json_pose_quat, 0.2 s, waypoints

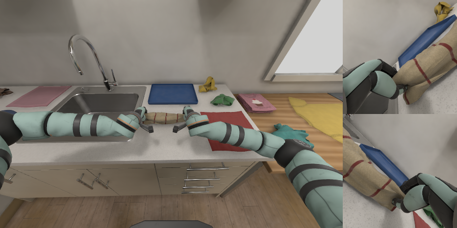R 576 -71 946, 42 5 -91, 91 0 42, 1, tips 13 35 103, 18 49 105, 3 49 105. L 576 135 946, 42 -5 -91, -91 0 -42, 0, tips 13 -36 102, 17 -48 104, 3 -47 104. Base. Head 0 35. Camera 154 0 1364, 73 0 -68, 0 -100 0
{"right": {"position": [0.576, -0.071, 0.946], "rotation": [0.134, 0.685, 0.696, 0.170], "gripper": 0.001, "thumb": [0.013, 0.035, 0.103], "index": [0.018, 0.049, 0.105], "middle": [0.003, 0.049, 0.105]}, "left": {"position": [0.576, 0.135, 0.946], "rotation": [0.135, -0.687, 0.693, -0.171], "gripper": 0.000, "thumb": [0.013, -0.036, 0.102], "index": [0.017, -0.048, 0.104], "middle": [0.003, -0.047, 0.104]}, "base": [0.000, 0.000, 0.000], "head": [0.000, 0.611]}

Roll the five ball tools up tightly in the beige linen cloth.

{"right": {"position": [0.572, -0.071, 0.944], "rotation": [0.133, 0.685, 0.696, 0.170], "gripper": 0.000, "thumb": [0.014, 0.045, 0.099], "index": [0.017, 0.040, 0.102], "middle": [0.003, 0.044, 0.103]}, "left": {"position": [0.570, 0.136, 0.945], "thumb": [0.014, -0.045, 0.098], "index": [0.017, -0.040, 0.101], "middle": [0.004, -0.045, 0.103]}}
